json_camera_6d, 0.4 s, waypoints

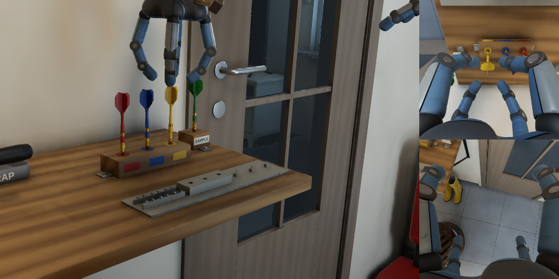R 440 -191 1131, -54 61 57, 84 33 44, 195, tips 0 -110 179, 109 0 179, 0 109 179, -109 0 179. L -74 -131 1093, -8 95 31, -1 31 -95, 57, tips 0 39 179, 38 0 178, 0 -38 179, -38 0 179. Base. Camera 363, 4 -96 -28
{"right": {"position": [0.440, -0.191, 1.131], "rotation": [-0.079, -0.718, 0.692, 0.836, 0.330, 0.438], "gripper": 0.195, "thumb": [0.000, -0.110, 0.179], "index": [0.109, 0.000, 0.179], "middle": [0.000, 0.109, 0.179], "ring": [-0.109, 0.000, 0.179]}, "left": {"position": [-0.074, -0.131, 1.093], "rotation": [0.997, 0.075, 0.017, -0.007, 0.310, -0.951], "gripper": 0.057, "thumb": [0.000, 0.039, 0.179], "index": [0.038, 0.000, 0.178], "middle": [0.000, -0.038, 0.179], "ring": [-0.038, 0.000, 0.179]}, "base": [0.000, 0.000, 0.000]}

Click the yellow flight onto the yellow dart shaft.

{"right": {"position": [0.441, -0.191, 1.130], "rotation": [-0.079, -0.719, 0.691, 0.836, 0.329, 0.438], "gripper": 0.195, "thumb": [0.000, -0.110, 0.179], "index": [0.109, 0.000, 0.179], "middle": [0.000, 0.109, 0.179], "ring": [-0.109, 0.000, 0.179]}, "left": {"position": [-0.060, -0.139, 1.058], "rotation": [0.970, 0.229, 0.083, -0.036, 0.470, -0.882], "gripper": 0.060, "thumb": [0.000, 0.040, 0.179], "index": [0.040, 0.000, 0.178], "middle": [0.000, -0.040, 0.179], "ring": [-0.040, 0.000, 0.179]}, "base": [0.000, 0.000, 0.000]}
